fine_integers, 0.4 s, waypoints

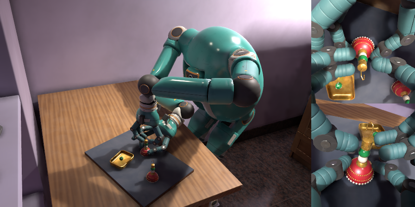R 536 245 37, 91 24 -33, 32 -92 22, 45, tips 0 -25 145, 12 57 147, -12 19 147. L 532 245 62, 0 0 -100, -46 89 0, 19, tips 0 19 129, 12 -17 130, -12 -18 130. Base. Camera 902 924 663, -44 -75 -49, -87 49 4
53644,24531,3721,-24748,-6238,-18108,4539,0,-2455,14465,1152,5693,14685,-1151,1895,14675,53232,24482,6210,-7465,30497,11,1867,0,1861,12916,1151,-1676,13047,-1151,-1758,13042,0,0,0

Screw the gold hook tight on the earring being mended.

53584,24561,3679,-24754,-6262,-18090,3051,0,-2090,14370,1151,5732,14679,-1152,1249,14491,53406,24511,6126,-7421,30501,6,707,0,1261,12916,1151,-1176,13047,-1152,-1258,13042,-63,0,1
